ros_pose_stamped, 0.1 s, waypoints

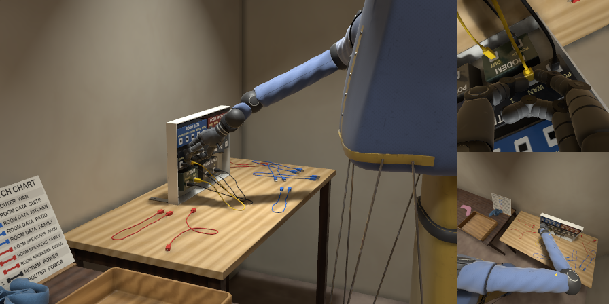R 732 -646 1002, 72 -14 -68, 53 74 41, 0, tips 0 -18 169, 15 9 176, -15 -25 119. Base. Camera 289 1586 1573, 12 -96 -23, -99 -13 0
pose: {position: {x: 0.7318, y: -0.6464, z: 1.0024}, orientation: {x: 0.349, y: 0.846, z: 0.081, w: 0.394}}
gripper: {position: 0.0000}
thumb: {thumb_x: 0.0000, thumb_y: -0.0176, thumb_z: 0.1693}
index: {index_x: 0.0152, index_y: 0.0092, index_z: 0.1757}
middle: {middle_x: -0.0152, middle_y: -0.0254, middle_z: 0.1188}
base: {forward: 0.0000, left: 0.0000, turn_left: 0.000}

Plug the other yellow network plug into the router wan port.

pose: {position: {x: 0.7378, y: -0.6458, z: 1.0017}, orientation: {x: 0.350, y: 0.847, z: 0.087, w: 0.391}}
gripper: {position: 0.0003}
thumb: {thumb_x: 0.0000, thumb_y: -0.0196, thumb_z: 0.1664}
index: {index_x: 0.0152, index_y: -0.0112, index_z: 0.1649}
middle: {middle_x: -0.0152, middle_y: -0.0254, middle_z: 0.1186}
base: {forward: 0.0001, left: 0.0000, turn_left: 0.001}
